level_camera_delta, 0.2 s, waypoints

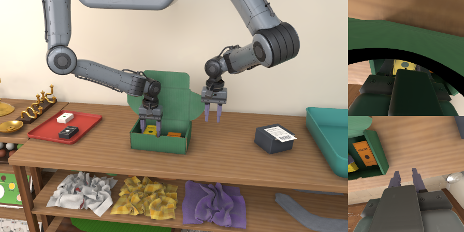R 160 522 1081, 0 100 0, 99 0 -16, 35. L -92 638 1172, 0 100 -1, 98 0 -17, 57. Base. Camera 1544, 1 43 90, 100 -1 0

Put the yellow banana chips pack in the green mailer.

R500500500 L499519500501500500498 B500500500
